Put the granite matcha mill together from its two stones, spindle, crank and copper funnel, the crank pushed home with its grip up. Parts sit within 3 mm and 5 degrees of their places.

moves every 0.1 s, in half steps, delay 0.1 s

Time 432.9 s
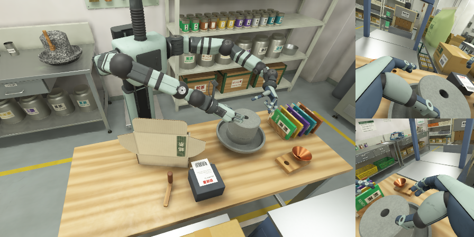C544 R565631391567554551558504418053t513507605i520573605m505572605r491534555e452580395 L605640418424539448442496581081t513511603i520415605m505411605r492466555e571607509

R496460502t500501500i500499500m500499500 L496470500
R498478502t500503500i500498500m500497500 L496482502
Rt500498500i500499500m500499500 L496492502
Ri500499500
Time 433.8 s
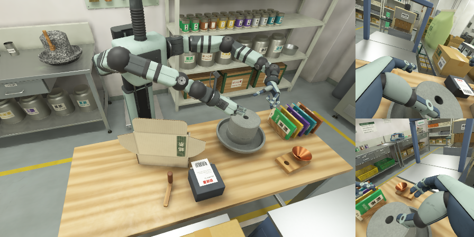C544 R565623391567554551558504419048t513509605i520570605m505570605r491534555e450576397 L605634417424539448442496581081t513511603i520415605m505411605r492466555e571604510

hold
hold
hold
hold
B498494504
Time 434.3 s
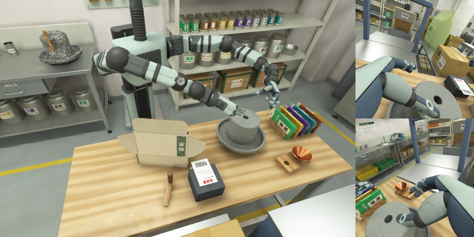C544 R565623390567554551558504419048t513509605i520570605m505570605r491534555e450576396 L605634417424539448442496581081t513511603i520415605m505411605r492466555e571604511

B494485510
B489474517
B485464524
B482455529
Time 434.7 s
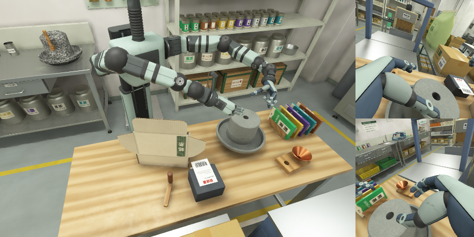C544 R562624392566554552560504420048t513509605i520570605m505570605r491534555e446576395 L602635420426539446440496580081t513511603i520415605m505411605r492466555e564603513

B480448534
B478444537
B477441539
B477439540
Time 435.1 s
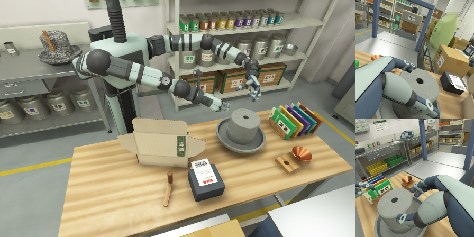C544 R548623398560554559568504427048t513509605i520570605m505570605r491534555e434576389 L585634430432539439432496573081t513511603i520415605m505411605r492466555e539603518

B478441539
B479444537
B480449534
B483456529
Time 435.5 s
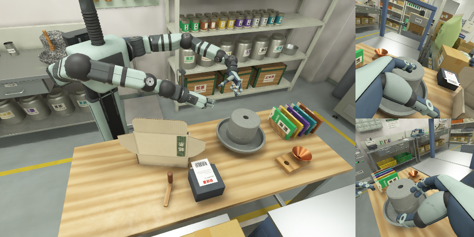C544 R533623403553554566576504435048t513509605i520570605m505570605r491534555e420576380 L565633439440539431424496564081t513511603i520415605m505411605r492466555e509604521

B486465524
B490474518
B494485510
hold
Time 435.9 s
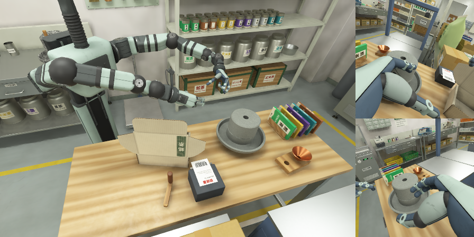C544 R523623405548554570581504441048t513509605i520570605m505570605r491534555e413576374 L552633443445539426419496558081t513511603i520415605m505411605r492466555e491604521

hold
hold
hold
hold
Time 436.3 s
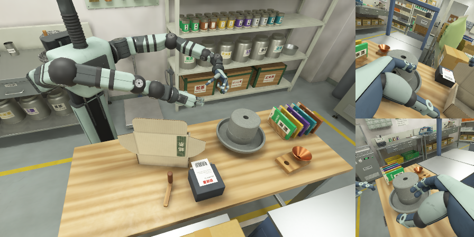C544 R523623405547554570581504442048t513509605i520570605m505570605r491534555e412576374 L552634444445539426419496558081t513511603i520415605m505411605r492466555e489604521

hold
hold
hold
hold
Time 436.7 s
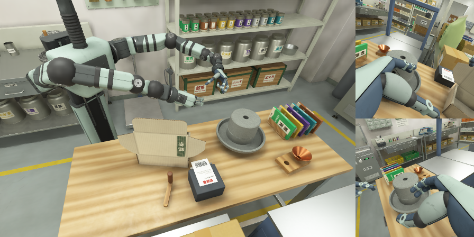C544 R522623405547554570581504442048t513509605i520570605m505570605r491534555e412576373 L551634444445539426419496558081t513511603i520415605m505411605r492466555e489604521

hold
R490480481
R485462458498500500500
R479450439498500502500
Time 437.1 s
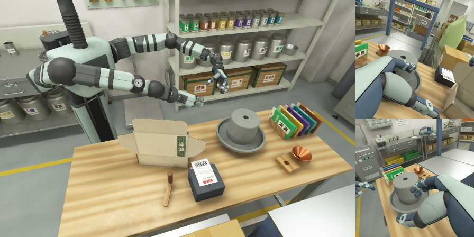C544 R522622404547554570581504442048t513509605i520570605m505570605r491534555e411575373 L552634444445539426419496558081t513511603i520415605m505411605r492466555e489604521

R476444429498498504500
R475444422498498504500
R474446418498498504500
R472454414496498503500
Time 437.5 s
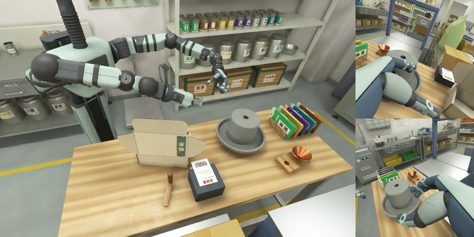C544 R518610389546556569581505442048t513509605i520570605m505570605r491534555e404571368 L551634444445539426419496558081t513511603i520415605m505411605r492466555e489604521

R471462408496498503500
R471474404495498505500
R471486404495498505500
R469502404495498507500
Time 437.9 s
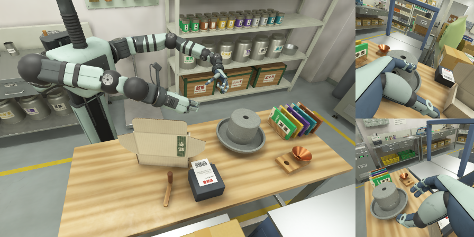C544 R512602369543560568582505443048t513509605i520570605m505570605r491534555e399570364 L551634444445539426419496558081t513511603i520415605m505411605r492466555e489604521

R469516406493498507500
R468536414493498505500
R469552424495498505500
R469568436495498505500
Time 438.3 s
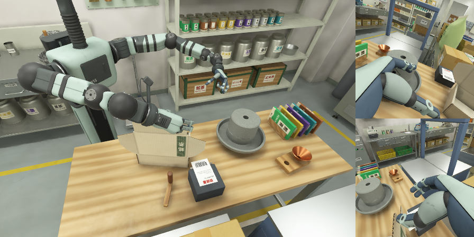C544 R506606348539565566583507444048t513509605i520570605m505570605r491534555e399575360 L551634444445539426419496558081t513511603i520415605m505411605r492466555e489604521

R472580448496498503500
R473588460496498503500
R474592469
R475594477498500502500
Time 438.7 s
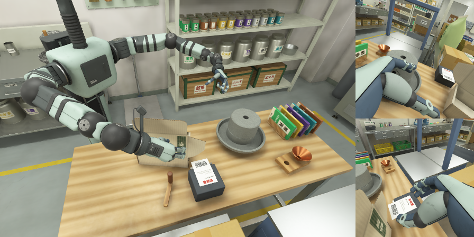C544 R500624336535569564583508445048t513509605i520570605m505570605r491534555e399585356 L551634444445539426419496558081t513511603i520415605m505411605r492466555e489604521

R476596481498498504500
R478596485
R481596490498500502500
R481588494
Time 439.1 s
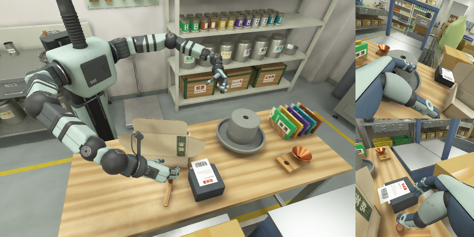C544 R496645331533570563584509446048t513509605i520570605m505570605r491534555e398595352 L551634444445539426419496558081t513511603i520415605m505411605r492466555e489604521

R482582496498500500500
R484570498
R486560498
R488548499500500502500
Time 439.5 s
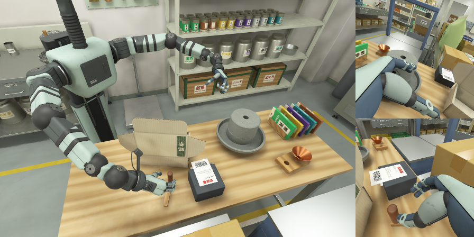C544 R493664330532571562584509446048t513509605i520570605m505570605r491534555e398606351 L551634444445539426419496558081t513511603i520415605m505411605r492466555e489604521

R490538501
R494520501
hold
hold
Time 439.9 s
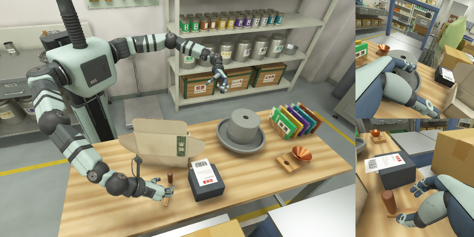C544 R491673329531572562584510446048t513509605i520570605m505570605r491534555e399612352 L551634444445539426419496558081t513511603i520415605m505411605r492466555e489604521

hold
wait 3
R496496503
hold
hold
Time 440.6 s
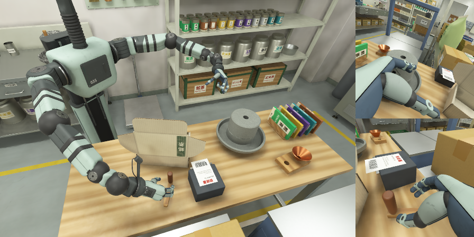C544 R491672329532572562584510446048t513509605i520570605m505570605r491534555e399612352 L551634444445539426419496558081t513511603i520415605m505411605r492466555e489604521

hold
R502512514498500500500t500504500i500497500m500496500
R509526529498498500500t500503500i500498500m500498500
R511532540t500515498i500493499m500493498r500500499
R513532542500498500500t500502500i500498500m500498500r500500501
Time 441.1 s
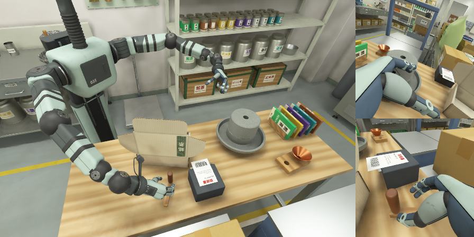C544 R493675332531572562584510447044t513511605i520568605m505567606r491534555e400612352 L551634444445539426419496558081t513511603i520415605m505411605r492466555e489604521

R511528540t500506500i500496500m500496500r501500500
R512520536t500496501i500500501m500501501r500500501
R509512529498500500500
R507506525i500501500m500501500
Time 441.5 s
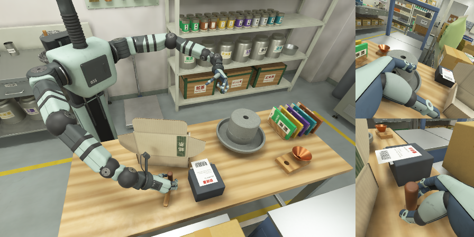C544 R496682341530572562585510447033t513518604i520564605m505563605r492534555e403615355 L551634444445539426419496558081t513511603i520415605m505411605r492466555e489604521

R502500514
hold
R496498500
hold
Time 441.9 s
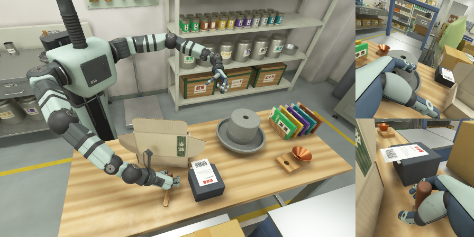C544 R498683344530573562585509447037t513515605i520565605m505564605r491534556e404614355 L551634444445539426419496558081t513511603i520415605m505411605r492466555e489604521

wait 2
Rt500505500i500496500m500497500
Rt500506500i500495500m500495500
Rt500506500i500495500m500495500
Rt500505500i500495500m500495500
Rt500505500i500495500m500495500
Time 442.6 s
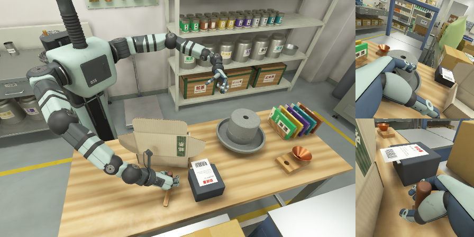C544 R498683344530573562585509447028t513520605i520560605m505560605r491534556e404614355 L551634444445539426419496558081t513511603i520415605m505411605r492466555e489604521

Rt500505500i500495500m500495500
Rt500505500i500495500m500495500
Rt500505500i500495500m500495500
Rt499505500i500495500m500495500
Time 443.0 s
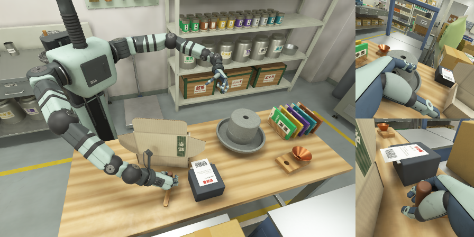C544 R498683344530573562585509447016t513526605i520554605m505554605r491534556e404614355 L551634444445539426419496558081t513511603i520415605m505411605r492466555e489604521

Rt499506500i500494500m500495500
Rt500506500i500494500m500495500
Rt500506500i500494500m500495500
Rt500505500i500494500m500495500
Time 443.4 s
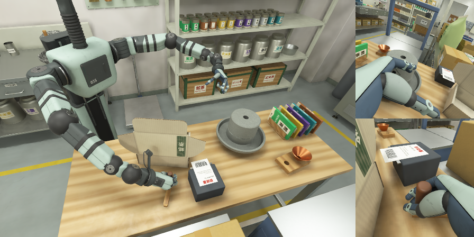C544 R498683344530573562585509447003t512532605i520547606m505548605r491534556e404614355 L551634444445539426419496558081t513511603i520415605m505411605r492466555e489604521

Rt500507498i499496499m500497499r500500499
Rt502518492i498491496m499492496r500500498
Rt504528485i496487493m499488492r500500497
R496488500t504529483i496486493m499487492
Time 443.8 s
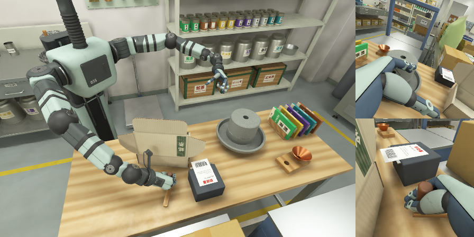C544 R498683344530573562585509447000t513537604i520543605m505544605r491534555e404614355 L551634444445539426419496558081t513511603i520415605m505411605r492466555e489604521

R494470499i496485492m500487492r500500498
R481456494t505525486i497484492r500500498
R461452487500502500500t504524485r500500498
R442454479t504525485m500488492r500500498
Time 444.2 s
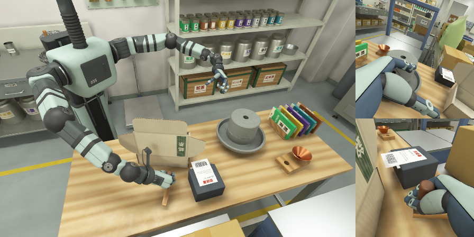C544 R496678343531573562584509447000t513541603i520541604m504542604r491534552e402609353 L552634444445539426419496558081t513511603i520415605m505411605r492466555e489604521

R429462471500504500500r500501498
R421472474500506500500t504525484e431464468
R417480486500506500500r500501498e427468471
R416486498500504500500e428468479
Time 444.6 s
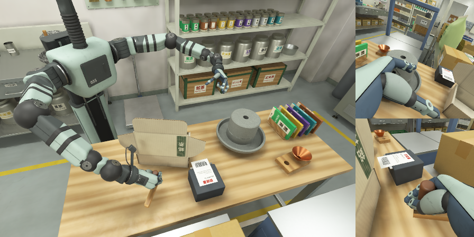C544 R482670338533573560582509444000t513542602i520541604m504541603r491536549e388597346 L551634444445539426419496558081t513511603i520415605m505411605r492466555e489604521

R416492510500504500500t504524485r500500498e429474483
R417500520502506500500e429480487
R416504526502508500500i495485492e432482492
R418506530500506500500e432490494
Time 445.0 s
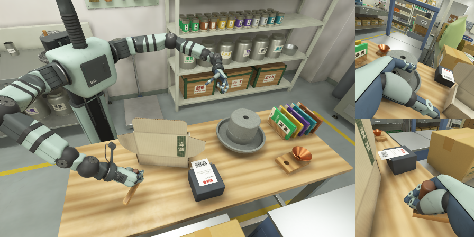C544 R464668340536572559580509441000t513542602i520541604m504541603r491536547e371591342 L551634444445539426419496558081t513511603i520415605m505411605r492466555e489604521

R421508535500506500500
R425510537500506500500t503524485
R425512541500506500500
R428512546500508500500
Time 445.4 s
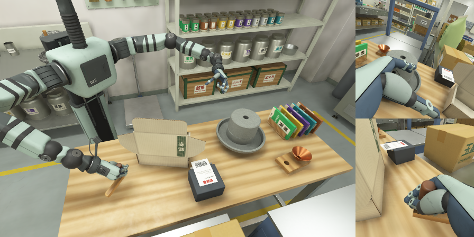C544 R447670347539572557577509436000t513542602i520541604m504541603r491536547e355589341 L551634444445539426419496558081t513511603i520415605m505411605r492466555e489604521

R432510550500508500500
R442510560502506500500t503524486
R459508570502508500500
R483506573500508502500
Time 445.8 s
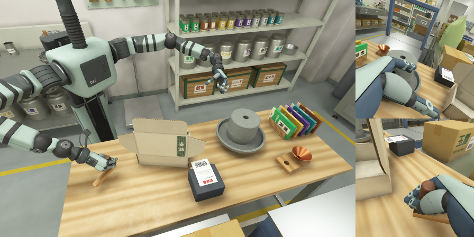C544 R433673358543572555573509432000t513542602i520541604m504541603r491536547e339593343 L551634444445539426419496558081t513511603i520415605m505411605r492466555e489604521

R510502570500506502500
R525502561
R526506551500502500500
R518514538500502498500
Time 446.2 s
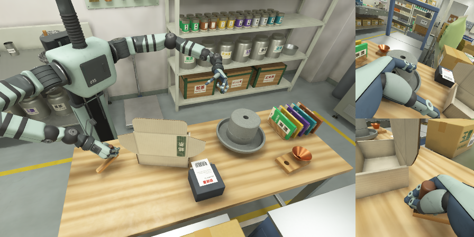C544 R434674373544572553569510429000t513542602i520541604m504541603r491536547e346594341 L551634444445539426419496558081t513511603i520415605m505411605r492466555e489604521

R508522521
R501520506
Rt503523486
hold
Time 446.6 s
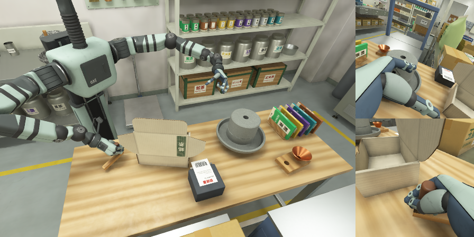C544 R437678378545572553569510428000t513542602i520541604m504541603r491536547e354597340 L551634444445539426419496558081t513511603i520415605m505411605r492466555e489604521

R498498502500502500500
hold
Rt502523486
R498502500500498500500
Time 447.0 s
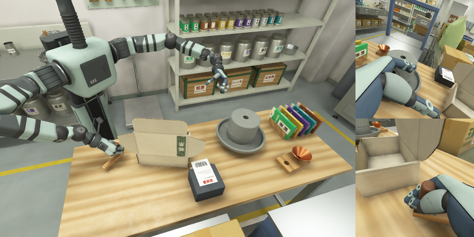C544 R437679378546572552568510427000t513542602i520541604m504541603r491536547e355597340 L551634444445539426419496558081t513511603i520415605m505411605r492466555e489604521

R498506502498494502500i495485491
R498508502496492503500
R498510502496492503500
R498510502496494502500i495486492
